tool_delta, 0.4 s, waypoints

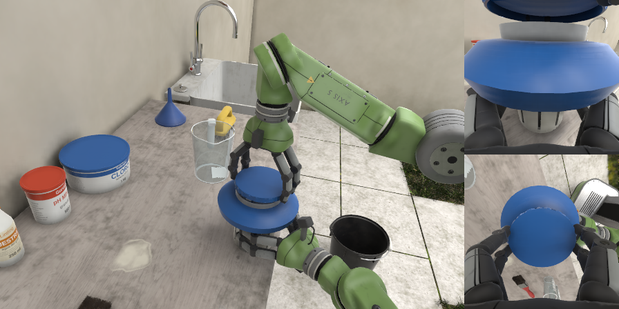R 89 436 586, 0 100 0, 82 0 -58, 97, tips 19 -55 147, 18 58 148, -18 60 147, -18 -59 147. L 90 541 579, -65 6 76, 76 0 65, 86, tips 18 51 146, 18 -50 146, -18 -50 147, -18 51 146. Camera 608, 3 54 84, 100 -6 0

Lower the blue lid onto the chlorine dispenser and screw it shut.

R501502499500500500485t499545493i503436485m503433485r503567484 L500500500500500500485t500455490i500564477m500563478r500437478
